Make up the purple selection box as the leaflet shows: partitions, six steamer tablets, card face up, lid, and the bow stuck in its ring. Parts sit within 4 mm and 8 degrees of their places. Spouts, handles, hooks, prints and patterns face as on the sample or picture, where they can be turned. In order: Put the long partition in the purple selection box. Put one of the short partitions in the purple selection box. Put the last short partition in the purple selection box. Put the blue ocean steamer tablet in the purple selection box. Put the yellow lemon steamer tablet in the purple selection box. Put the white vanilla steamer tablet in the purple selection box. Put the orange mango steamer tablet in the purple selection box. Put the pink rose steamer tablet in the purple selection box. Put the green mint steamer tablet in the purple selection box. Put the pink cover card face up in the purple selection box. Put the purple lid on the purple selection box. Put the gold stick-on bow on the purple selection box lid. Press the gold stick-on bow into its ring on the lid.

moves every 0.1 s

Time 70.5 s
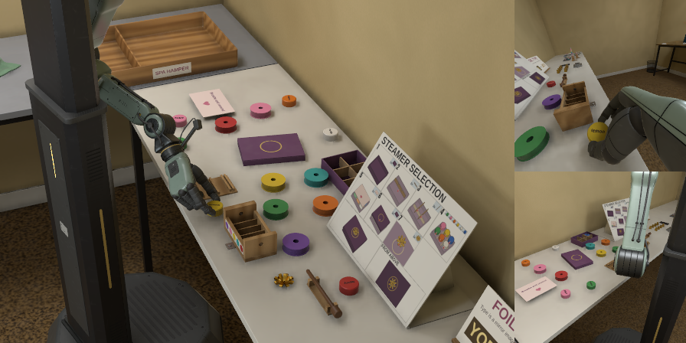C534 R469836716566574490485500401024t519527648i520586650m508553579r487549570e371770804

R510464497500499500500m500501499r500502499
R520459493500497500500
R531458490500496500500
R538462490500495500500
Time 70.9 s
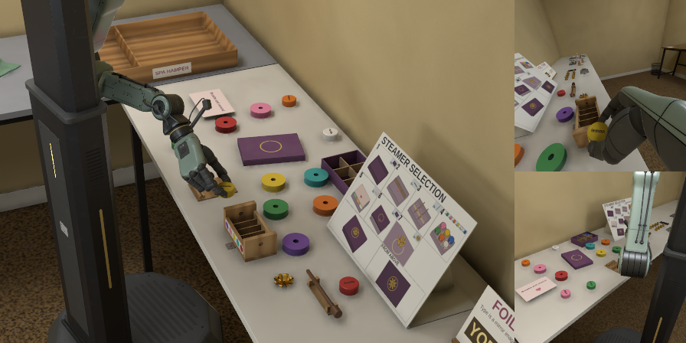C534 R480819713566574493489500401024t520527648i520586650m508553578r487551569e372772800

R544467491500494500500
R547471492500494500500
R550474494500494500500
R551479497500494500500
